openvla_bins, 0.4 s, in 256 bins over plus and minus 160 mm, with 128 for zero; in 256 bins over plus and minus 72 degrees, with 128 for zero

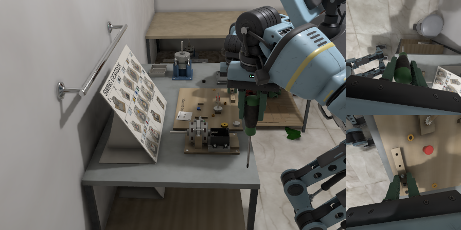R 256 -107 1509, 3 86 51, -100 -2 10, 18. L 183 -2 816, 5 86 50, -96 -10 26, 33. Base. Camera 721, -3 -86 -51

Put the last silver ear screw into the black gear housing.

128 128 128 128 128 128 0 128 128 128 128 128 128 0 128 128 128
